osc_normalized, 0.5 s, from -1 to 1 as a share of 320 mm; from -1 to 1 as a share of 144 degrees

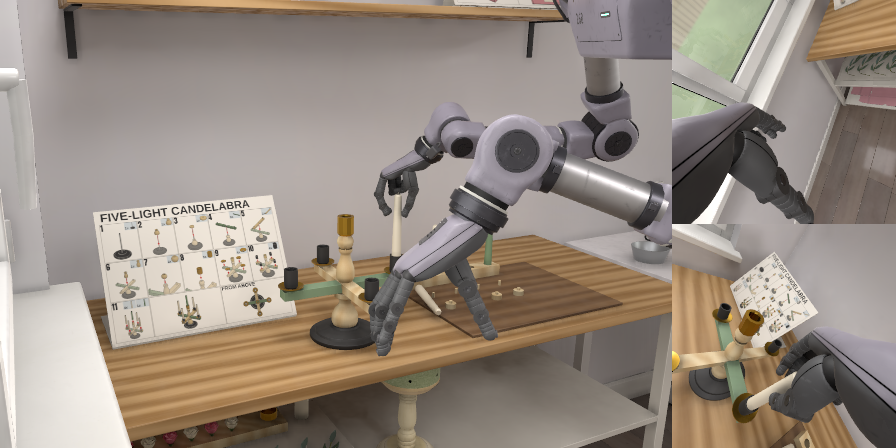R 349 -385 275, 2 -2 -100, 94 -35 2, 25, tips 16 27 124, 22 67 125, 5 68 125, -11 41 60, -27 39 54. L 317 326 304, -15 17 -97, -99 4 16, 96, tips 15 12 123, 26 -105 124, 5 -106 125, -16 -106 122, -40 -102 103. Base. Camera 384 1024 618, 7 -96 -26, -100 -7 0

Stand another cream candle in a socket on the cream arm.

[0.004, 0.099, 0.115, -0.002, -0.002, -0.002, 0.27, -0.003, -0.016, 0.001, -0.001, 0.013, 0.000, 0.000, 0.011, 0.000, 0.001, 0.000, 0.009, -0.002, -0.003, 0.007, 0.000, 0.000, 0.000, 0.000, 0.000, 0.000, -1.00, 0.000, 0.000, 0.000, 0.000, 0.000, 0.000, 0.000, 0.000, 0.000, 0.000, 0.000, 0.000, 0.000, 0.000, 0.000, 0.000, 0.000, 0.000]
